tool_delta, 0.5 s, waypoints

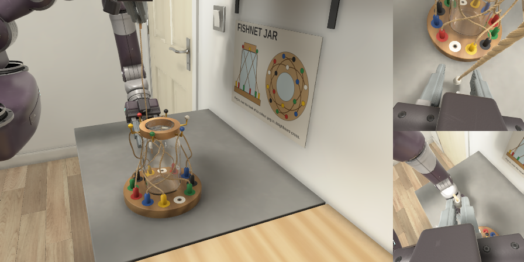R -136 67 803, 4 68 73, 100 0 -6, 12. L -134 410 821, 26 71 -66, -93 -1 -37, 44. Base. Camera 487, 0 42 91, 100 0 0

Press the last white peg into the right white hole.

R500500500500500500488 L500500502501500501460 B500500500
